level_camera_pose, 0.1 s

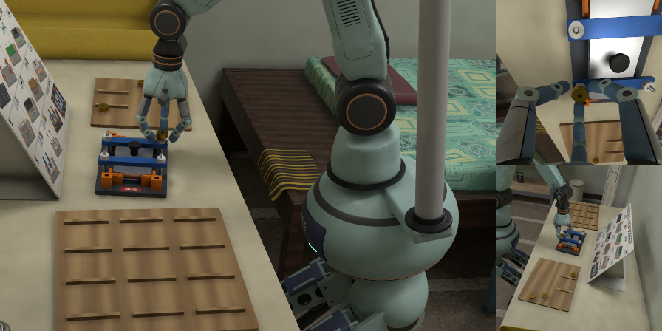R -97 766 1539, 0 100 1, -88 -1 47, 33, tips 0 -25 146, 21 12 146, -21 12 146. Base. Camera 837, 5 47 88, 99 -11 0
R476691635500600501412499547033t500500500i500500500m500500500 B500500500

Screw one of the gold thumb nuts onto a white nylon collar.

R476691635499600500400499498033i501500500m499500500
